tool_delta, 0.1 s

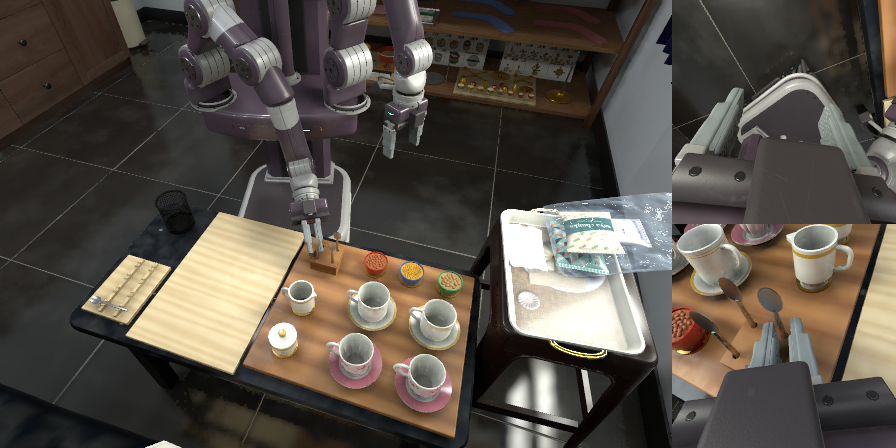R -59 757 628, 17 44 -88, -98 0 -19, 15. L 159 599 834, 0 100 0, -80 0 -60, 78. Base. Camera 822, -1 73 69, 100 1 0

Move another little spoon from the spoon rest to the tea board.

R500513481499497503500 L500500500500500500500 B500500500
